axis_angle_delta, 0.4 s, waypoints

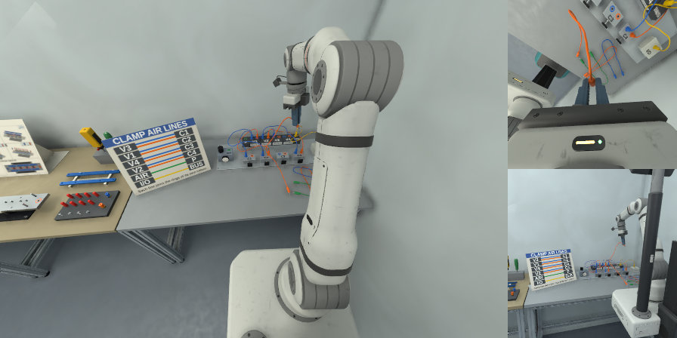R 590 -50 357, -13 -16 -98, 75 -66 0, 11. Base. Camera 1 147 755, 65 -3 -76, -4 -100 0

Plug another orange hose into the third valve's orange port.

position: 0.9 0.0 -0.5; rotation: 0.62 -0.68 -0.39 1.9; gripper: 0.0
